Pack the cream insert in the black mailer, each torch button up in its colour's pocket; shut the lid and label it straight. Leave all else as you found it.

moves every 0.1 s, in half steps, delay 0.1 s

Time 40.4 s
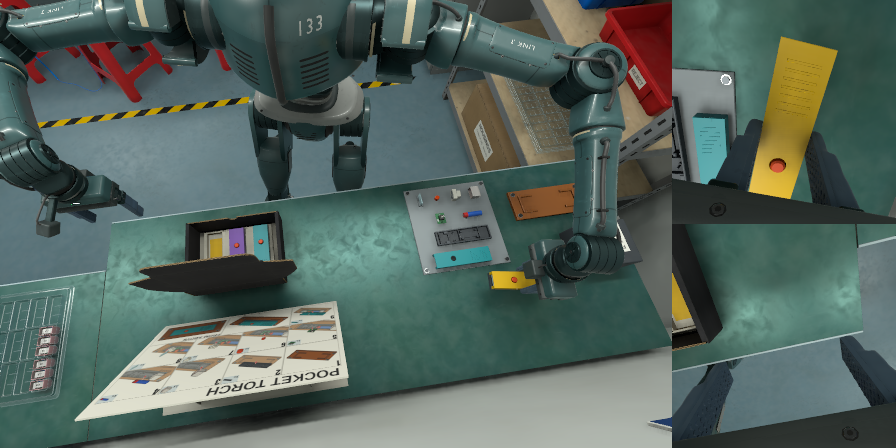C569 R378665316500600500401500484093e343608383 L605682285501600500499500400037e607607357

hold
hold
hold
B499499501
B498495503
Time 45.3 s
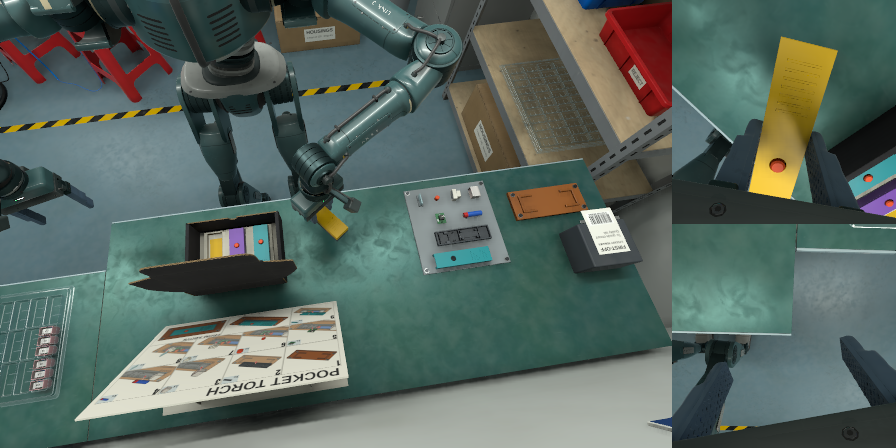C569 R349665318500600500408500460093e298608373 L484679322500600500426500433037e541613370

L400498477500534500500
L400498477500534502500
L400498477500532502500e425498443
L400498477498532500500
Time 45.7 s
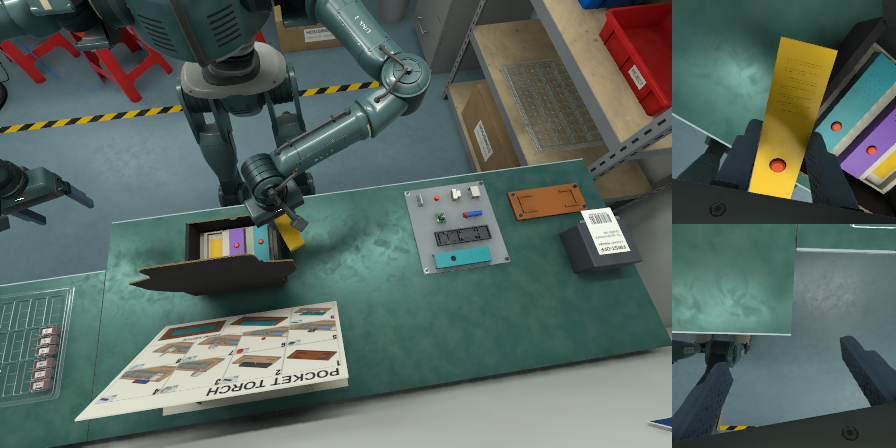C569 R349665318500600500408500460093e298608373 L463679317500600501411500454037e526614356

L400496475498534500500
L406496477500532502500
L412498480500528502500
L429498483498524500500
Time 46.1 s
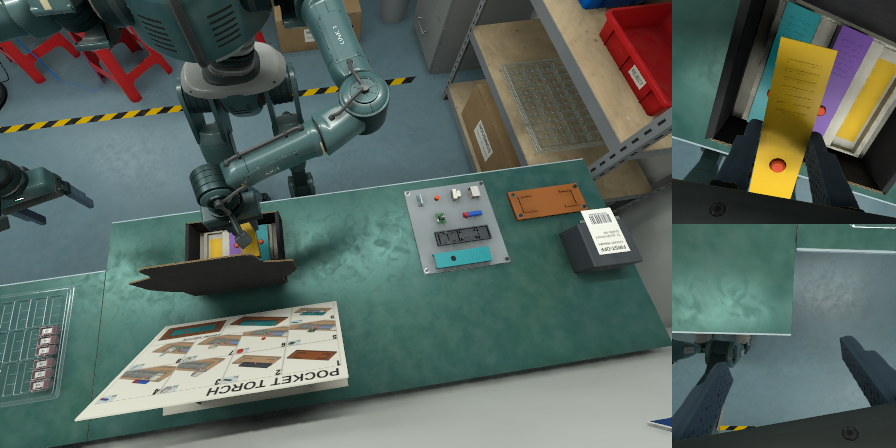C569 R349665317500600500408500460093e298608373 L442679312500600500403500476037e508615347

L447498487498518500500
L472498493500510500500
hold
hold
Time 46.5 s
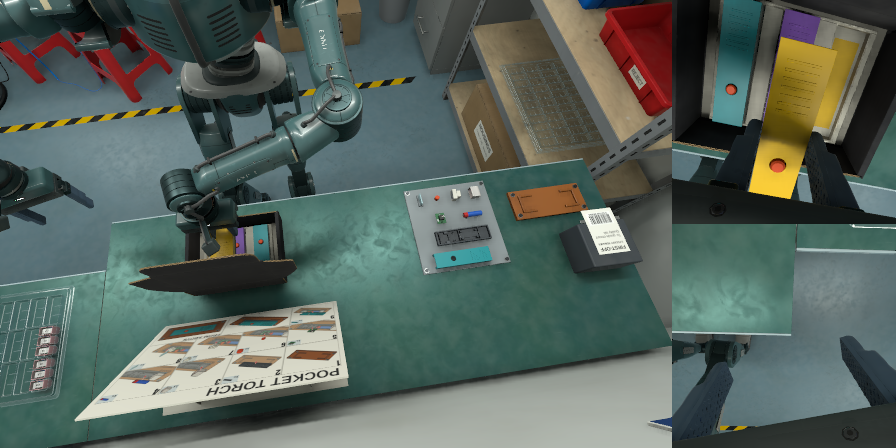C569 R349665317500600500408500460093e298608373 L434679310500600500401500485037e500615345

hold
L479512486
L456526472
L441540464
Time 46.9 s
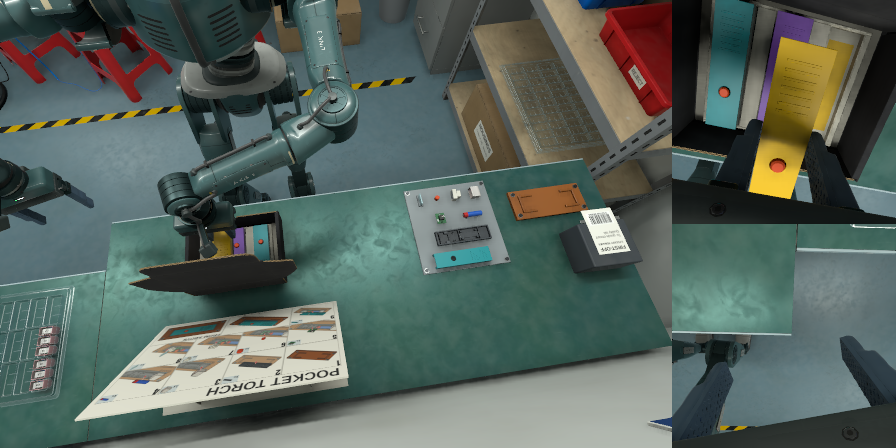C569 R349665318500600500408500460093e298608373 L430681307500600501401500485037e495617344

L443546465e420518497
L460554476e438522502
L481558488e465528507
L496552496e485526507
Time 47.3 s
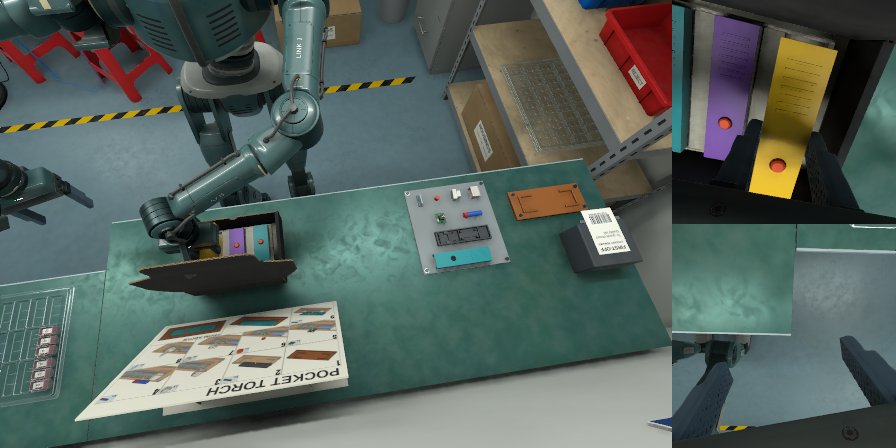C569 R349665318500600500408500460093e298608373 L421693302500600500401500485037e481622345

L500540498
L500530500
L500524500
L500516502
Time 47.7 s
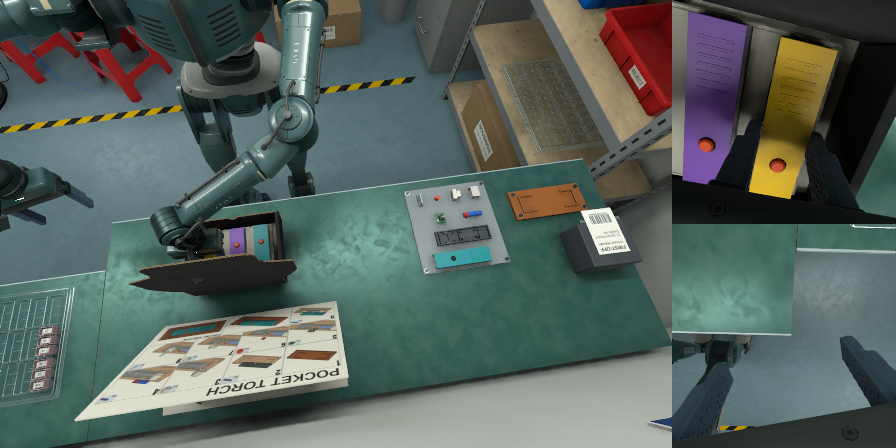C569 R349665318500600500408500460093e298608373 L421700302500600500401500485037e479626346

hold
L500500500
hold
L500502500500498500510
L500502500500498500509
hold
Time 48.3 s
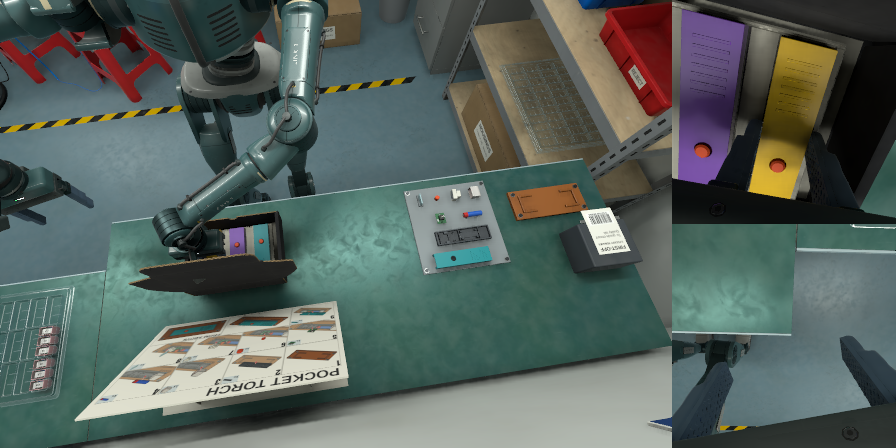C569 R349665318500600500408500460093e298608373 L421701302500600500401500485042e479627346

hold
hold
hold
R523492488500484498460 L500468502
R548482476498466498460 L500434504
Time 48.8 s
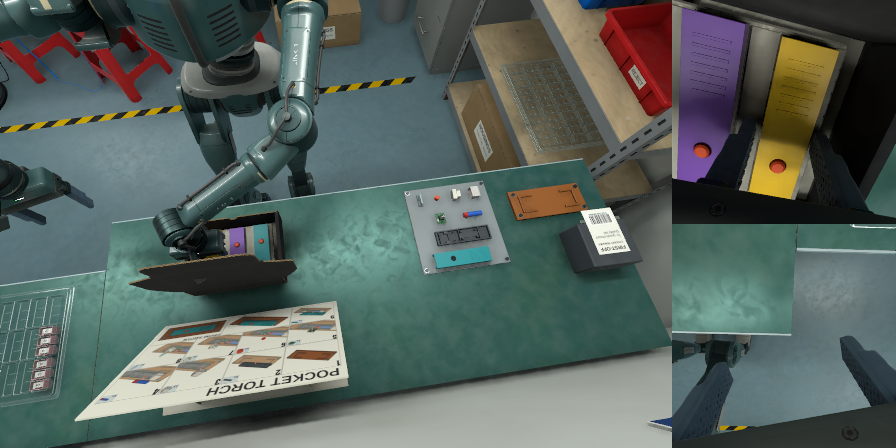C569 R351665317501600500410501456093e299608372 L421698302500600500401500485046e480625346

R567474466496452498460 L502410504500502500500
R578470461496444496460 L503400506500506500484e525444488
R584466458499438494460 L512392505500522500500e531438491
R584468458498438496465 L526394502498540502500e541442494
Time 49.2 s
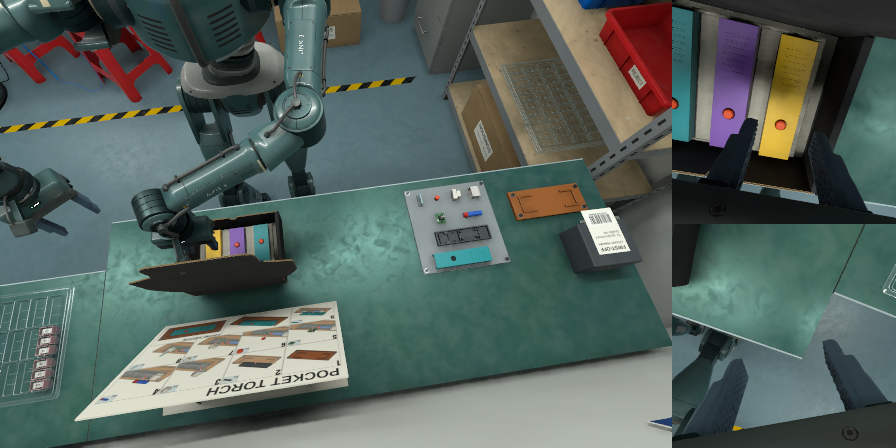C569 R367659308504600499435502424057e307610358 L422677303500600499400500492036e486614343

R586468458496438496500 L534396501496554504500
R588468460497438494500 L540400502496564502500
R586466460497438494500 L550410499496568502500
R584468458496440496500 L560422500496570504500
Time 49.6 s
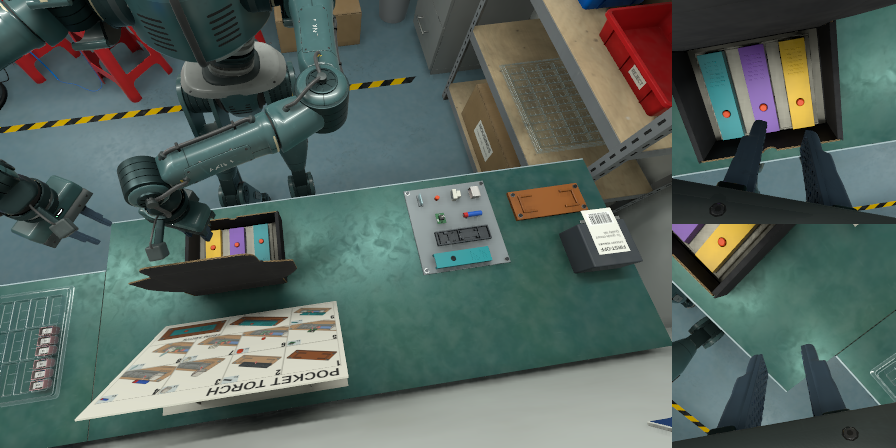C569 R386652300509600500476502403031e321609343 L431656303497600497407498536030e497604344

R581470447496444496500 L572440499496570504500
R572474440496450496500e577482453 L582458500496570502500e572482523
R553482431496466496500e570478462 L595476499496568502500e581490532
R535490427498482498500e565486470 L603490498494568503500e583504536
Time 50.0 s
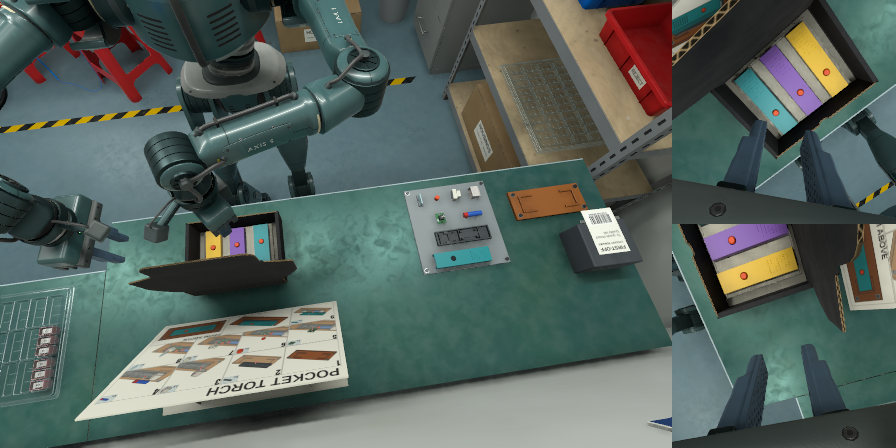C569 R401646287512599502512501401031e338606333 L449646303492600496438498578030e514600349

R520496436498492500500 L605498494496566502500e573508537
R509498449 L604500484496564502500e561506536
R501502470 L584500460496550502500
L560500437498532500500
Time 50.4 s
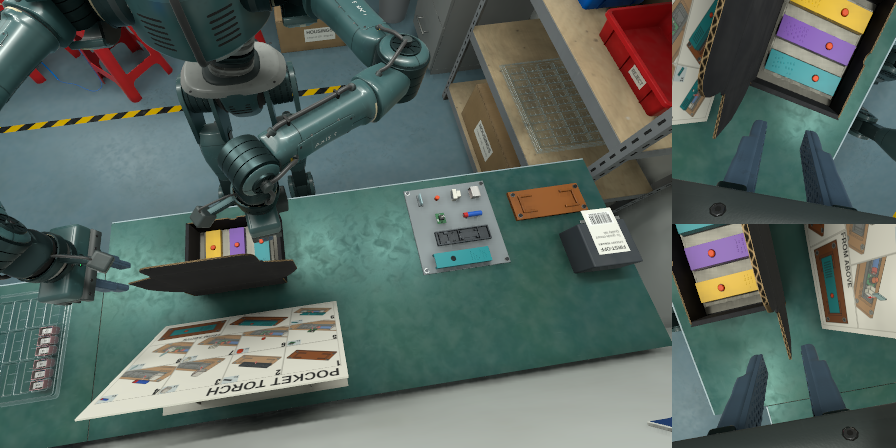C569 R404646276512599502516500401031e347604329 L470645299488599498477500597030e526602356

R498500498 L532500433500516500500
L513500445
L505500468
L501500488498500498500
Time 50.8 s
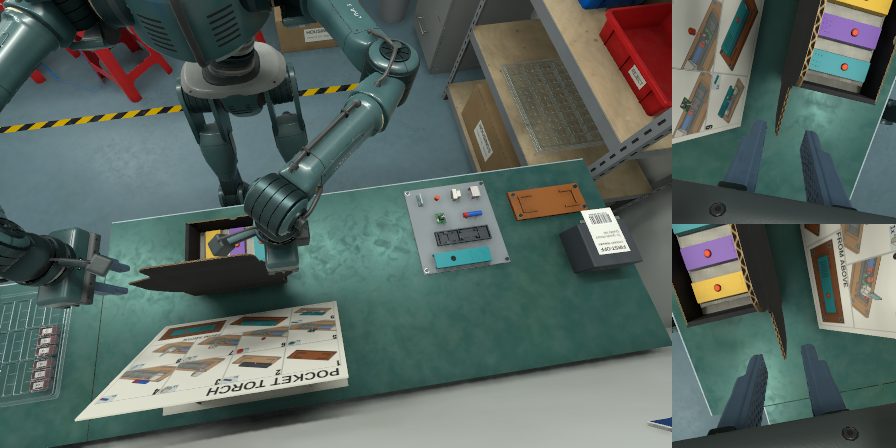C569 R404646276512599502515500401031e347604329 L475645287487599499484499599030e520601352

hold
hold
R496526502 L500528502
R494550503 L504554502
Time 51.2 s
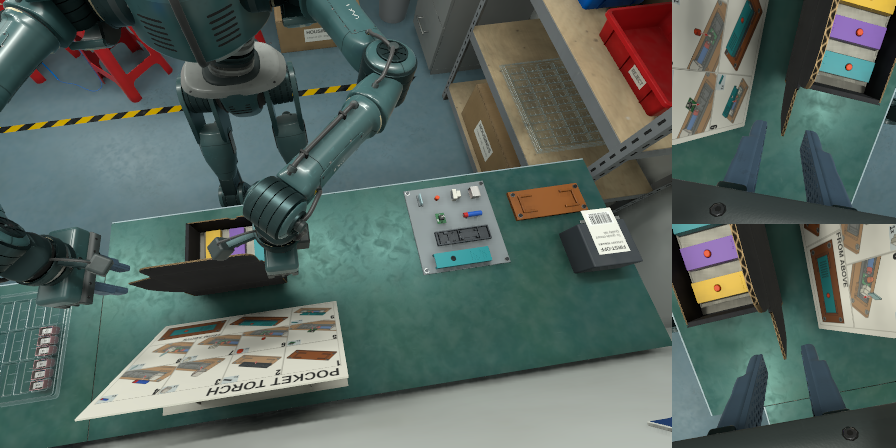C569 R404647276512599502515500401031e346605329 L475647287488599498484500599030e520602352

R494554503 L504560502
R498546502 L502550500
R500526500 L500530500
L500510500
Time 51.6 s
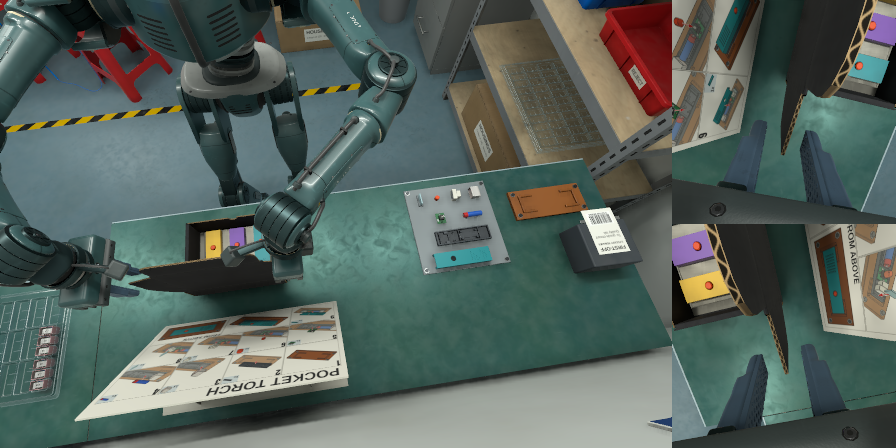C569 R403657277512599502515500401031e345610330 L476658287488599498484500599030e521608353

hold
R500500500500500500470 L500498500500500500470
R500500500
L500500500
hold
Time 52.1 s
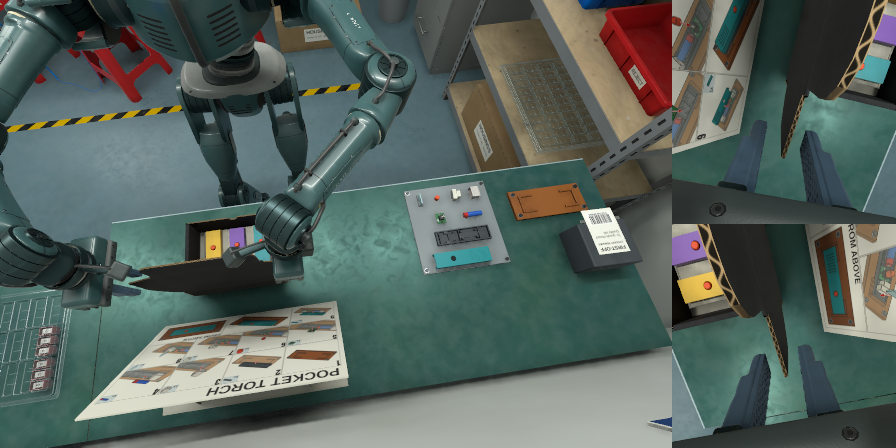C569 R403657277512599502515500401017e345610330 L476658287488599498484500599030e521608353

hold
hold
hold
hold
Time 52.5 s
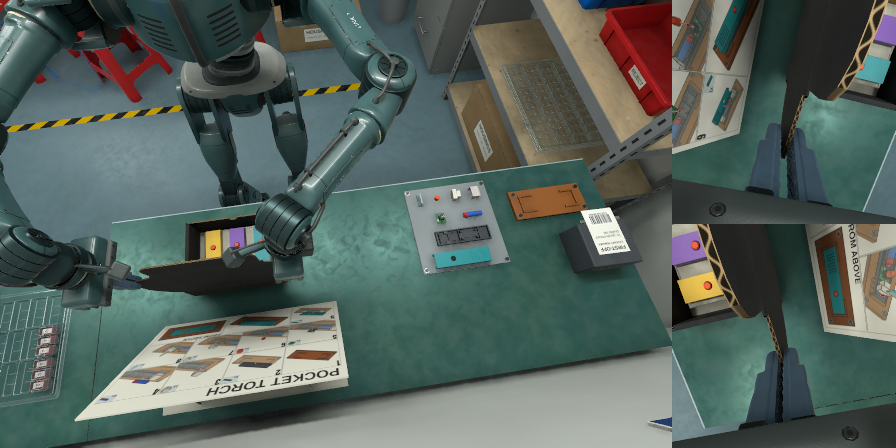C569 R403657277512599502515500401002e345610330 L476658288488599498484500599003e521608353

hold
hold
R500500504500512500500 L500500504500488500500e506492503
R499500508500526498500 L499500508500474500500
R501500514500538498500 L497500512500460500500
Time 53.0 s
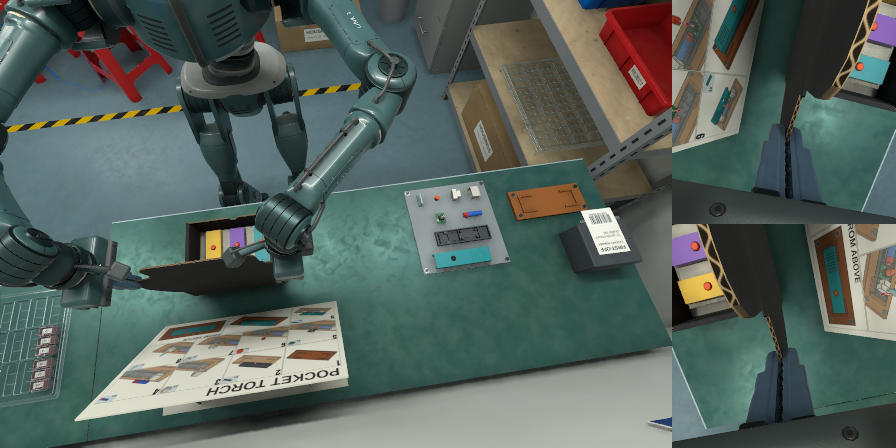C569 R403657277512599501509500400002e344610330 L475658288488599498479500598002e522607353

R501500516500550498500 L495500516500450500500
R504500518500556498500e479496508 L493500515500444500500
R506500519500560498500e483496506 L491500515500440502500
R508500519500562498500 L487500515500438502500
